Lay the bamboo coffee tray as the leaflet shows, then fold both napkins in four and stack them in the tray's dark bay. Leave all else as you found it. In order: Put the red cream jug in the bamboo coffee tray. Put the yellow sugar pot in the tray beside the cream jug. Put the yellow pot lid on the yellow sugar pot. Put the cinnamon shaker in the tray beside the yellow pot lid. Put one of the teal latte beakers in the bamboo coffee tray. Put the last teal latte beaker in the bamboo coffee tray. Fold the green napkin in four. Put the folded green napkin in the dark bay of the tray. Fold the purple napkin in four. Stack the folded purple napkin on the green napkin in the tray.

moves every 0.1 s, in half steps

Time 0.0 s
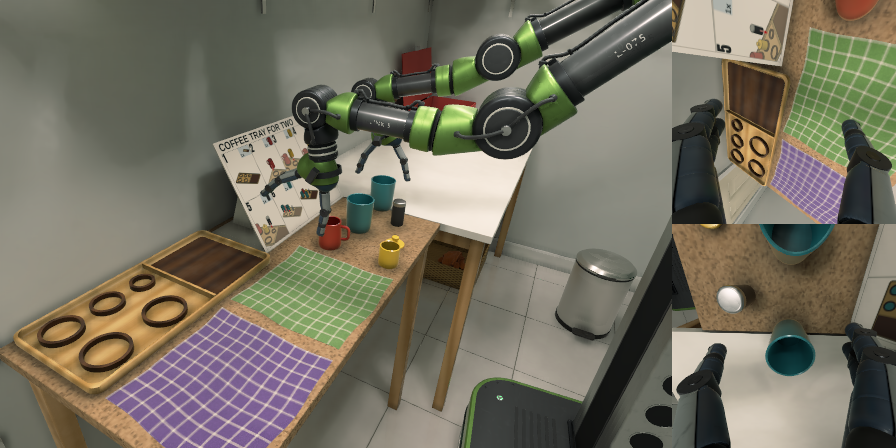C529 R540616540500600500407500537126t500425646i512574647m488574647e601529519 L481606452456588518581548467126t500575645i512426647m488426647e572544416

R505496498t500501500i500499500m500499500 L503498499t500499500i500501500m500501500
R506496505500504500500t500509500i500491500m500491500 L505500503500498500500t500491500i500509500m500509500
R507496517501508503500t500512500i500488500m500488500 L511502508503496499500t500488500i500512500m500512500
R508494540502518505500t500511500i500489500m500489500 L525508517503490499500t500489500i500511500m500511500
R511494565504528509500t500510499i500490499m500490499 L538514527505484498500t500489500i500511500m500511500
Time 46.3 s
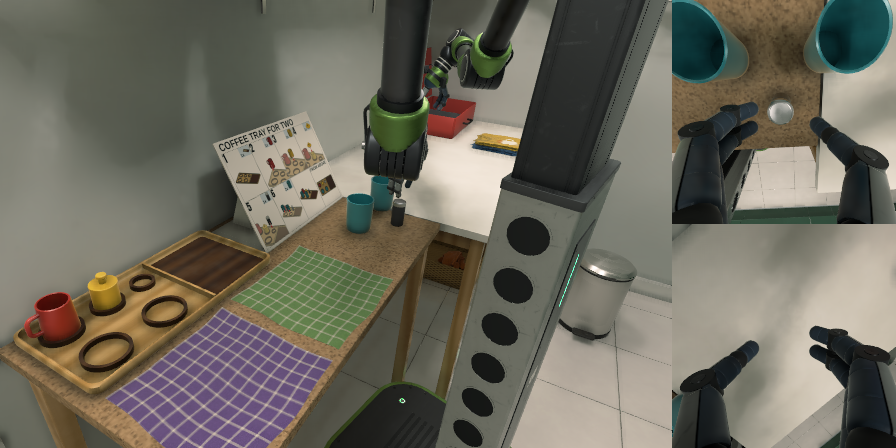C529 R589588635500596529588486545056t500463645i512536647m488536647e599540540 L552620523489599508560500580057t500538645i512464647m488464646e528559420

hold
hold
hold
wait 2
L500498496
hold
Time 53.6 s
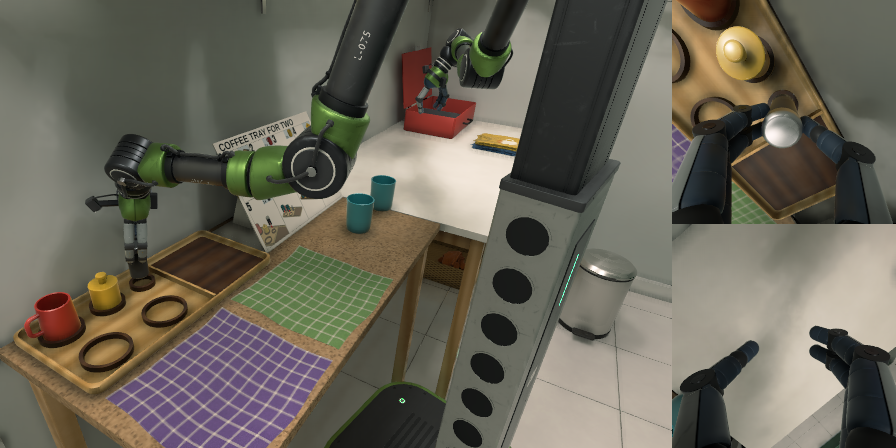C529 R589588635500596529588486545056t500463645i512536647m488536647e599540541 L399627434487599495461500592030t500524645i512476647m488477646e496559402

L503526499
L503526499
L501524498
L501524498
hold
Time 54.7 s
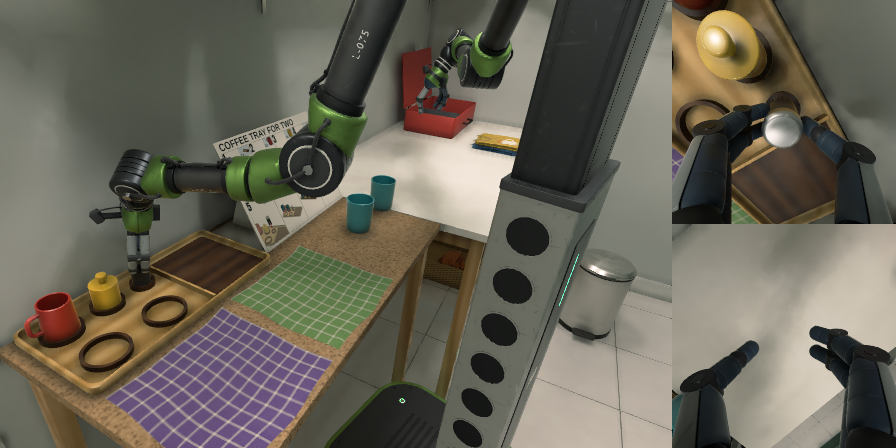C529 R589588635500596529588486545056t500463645i512536647m488536647e599540541 L399633435487599494461500592030t500524645i512476647m488477646e495558402

Lt500502500i500498500m500497500
Lt500503500i500496500m500496500
Lt500504500i500495500m500495500
Lt500506500i500494500m500494500
hold
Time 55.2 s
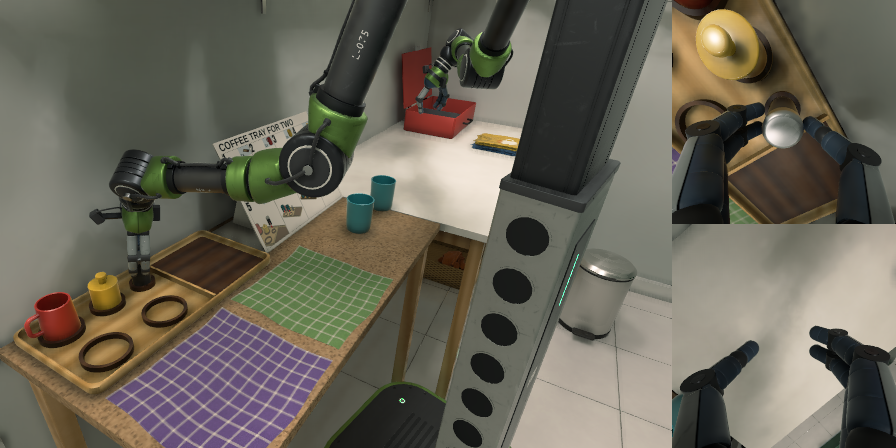C529 R589588635500596529588486545056t500463645i512536647m488536647e599540541 L399633435487599495461500592043t500530645i512470647m488470646e495558402

hold
hold
L502496496
L501472498
L504446497
L512428502500502500500
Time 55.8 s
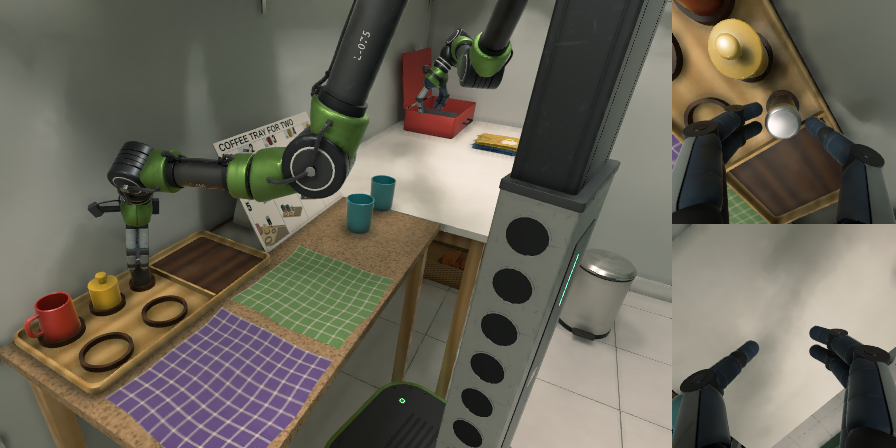C529 R589588635500596529588486545056t500463645i512536647m488536647e599540541 L399628435487599495461500592047t500532645i512468647m488468646e496559402

L530424507500504500500t500505500i500496500m500496500
L561436516501510498500t500513500i500487500m500487500
L593452529502514496500t500521500i500479500m500479500
L615470540500518496500t500520500i500479500m500479500
L623480546500520496500m500486500
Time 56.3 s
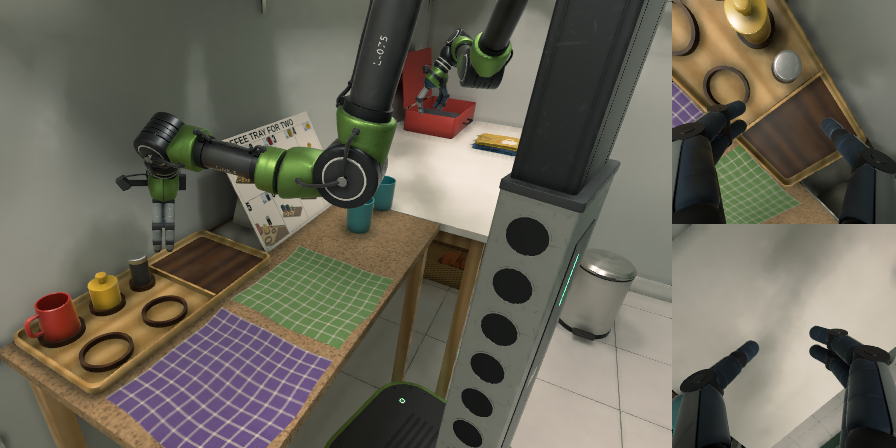C529 R589588635500596529588486545056t500463645i512536647m488536647e599540541 L416617440488599496469500595088t500553645i512448647m488448647e508561400

L622486551500520496500
L622488552500520496500
L618490555500520496500
L619492558503520495500
L618492560503522495500
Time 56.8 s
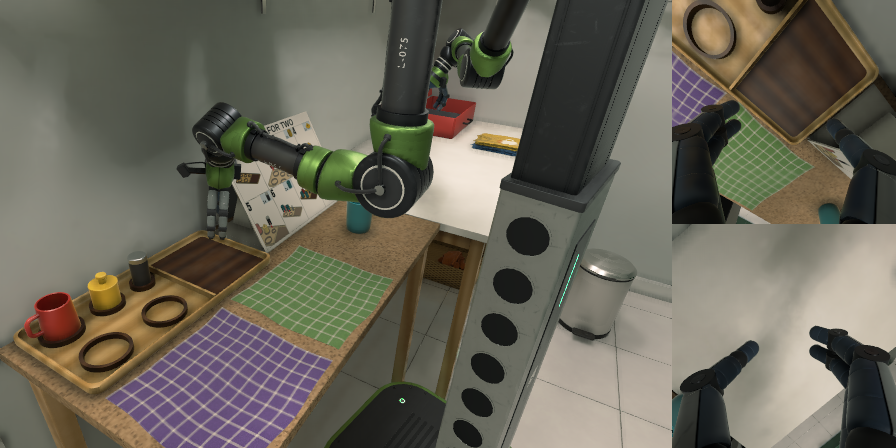C529 R589588635500596529588486545056t500463645i512536647m488536647e599540541 L442614453490599497484501599095t500557645i512444647m488444647e524562395

L617494561503522495500
L616494563500520496500
L614494567500520496500
L613494568501520494500
L612496570501522494500
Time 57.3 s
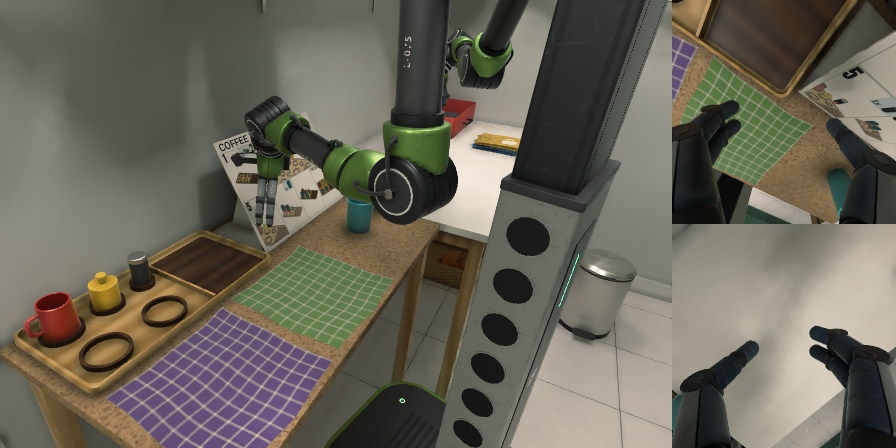C529 R589588635500596529588486545056t500463645i512536647m488536647e599540541 L467613467493600498499502600095t500557645i512444647m488444647e530562388

L610496574501522494500
L609496575500520496500
L609496577500520496500
L608498579501520494500
L606498583501522494500
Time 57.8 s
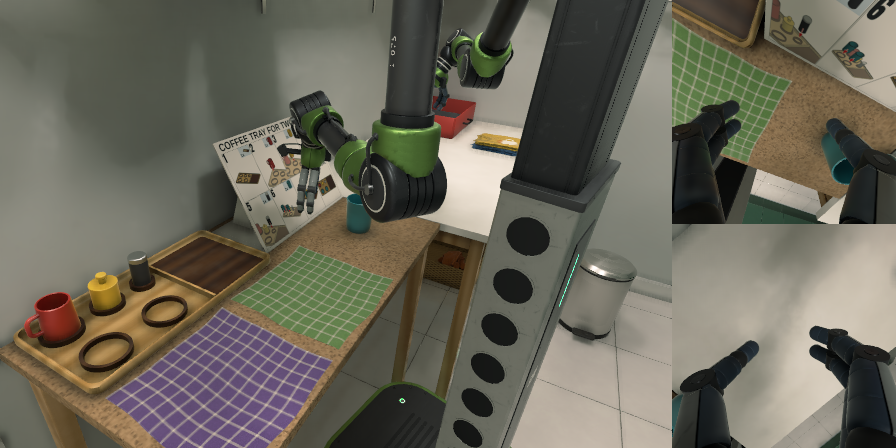C529 R589588635500596529588486545056t500463645i512536647m488536647e599540541 L491612483495600498515503599095t500557645i512444647m488444647e526562387

L605498584501522494500
L603500588500520496500
L600502589500520496500
L597504591500520496500
L593508589500520496500
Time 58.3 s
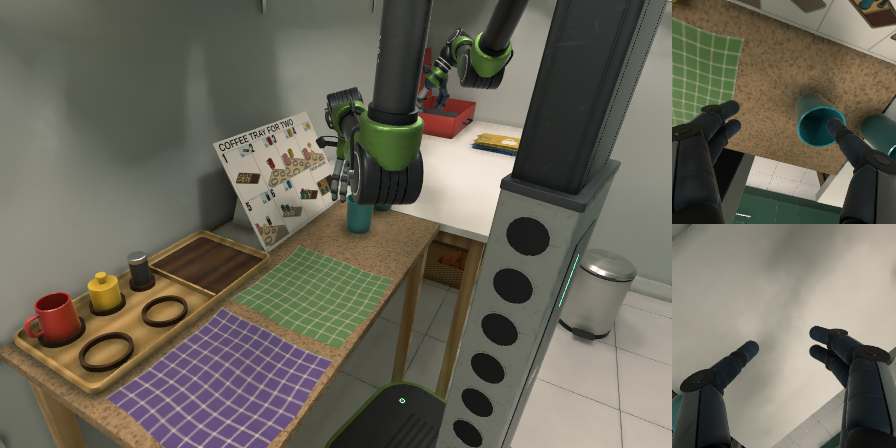C529 R589588635500596529588486545056t500463645i512536647m488536647e599540541 L512613502497600498530503595095t500557645i512444647m488444647e521562399

L578512579500516496500
L560516563502512496500
L536512539502508496500
hold
hold
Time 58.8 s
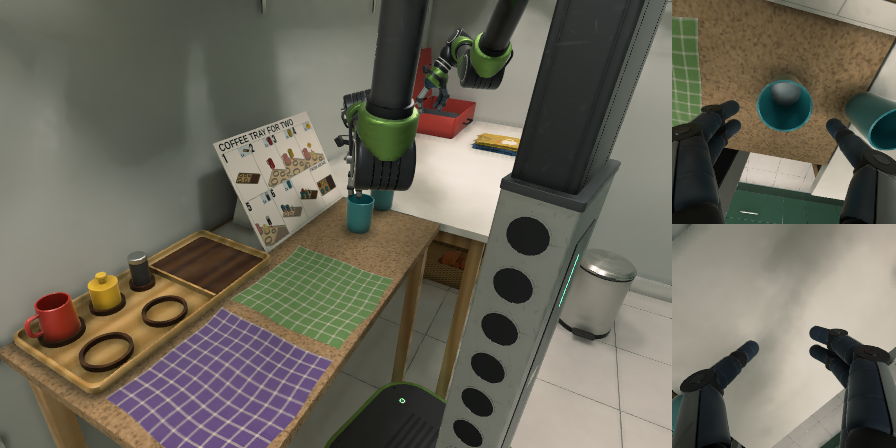C529 R589588635500596529588486545056t500463645i512536647m488536647e599540540 L523616513499600498537503593095t500557645i512444647m488444647e521561411

L501500498
hold
hold
L499518497
L499538497
